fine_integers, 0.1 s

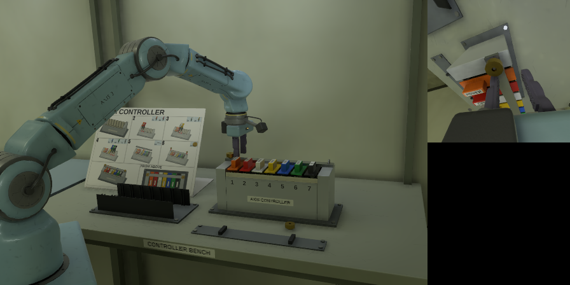R 657 288 158, -1 0 -100, 79 62 -1, 36. Camera 124 -851 482, 36 90 -23, 92 -38 -5
65731,28822,15797,-13728,-28187,66,3609

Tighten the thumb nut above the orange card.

64581,28304,15850,-13718,-28176,86,3609
